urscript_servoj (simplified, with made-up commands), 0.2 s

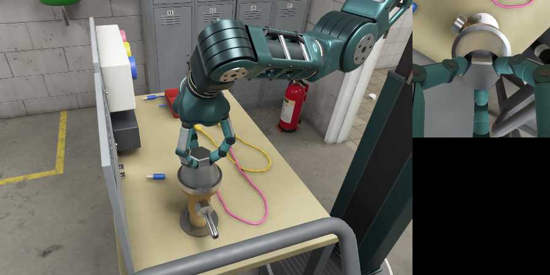R joints -12 47 58 -42 -106 -94, 609 37 206, 0 0 -100, -6 100 0, 34, tips 0 -26 152, 22 13 151, -21 12 151. Torso joints 817. Camera 781 454 583, -32 -73 -60, -92 39 3
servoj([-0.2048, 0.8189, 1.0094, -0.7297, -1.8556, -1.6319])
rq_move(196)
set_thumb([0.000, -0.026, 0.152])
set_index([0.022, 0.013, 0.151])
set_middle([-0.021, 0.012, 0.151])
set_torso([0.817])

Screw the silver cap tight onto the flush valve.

servoj([-0.1972, 0.8936, 0.8595, -0.7041, -1.9512, -1.3954])
rq_move(221)
set_thumb([0.000, -0.023, 0.151])
set_index([0.019, 0.011, 0.150])
set_middle([-0.018, 0.010, 0.150])
